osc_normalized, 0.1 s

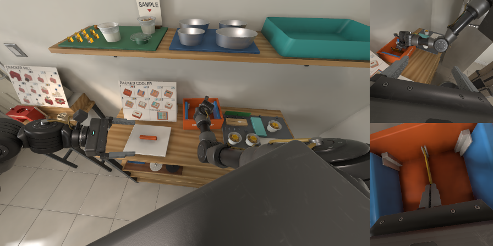R 653 -408 64, 48 -19 -86, -38 -92 0, 2. L 400 50 404, -14 -89 -43, -97 21 -13, 110. Base. Camera 119 -30 778, 56 -25 -79, -41 -91 0

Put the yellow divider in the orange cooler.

[0.000, 0.000, 0.000, 0.000, 0.000, 0.000, 0.73, 0.000, 0.000, 0.000, 0.000, 0.000, 0.000, -1.00, 0.000, 0.000, 0.000]
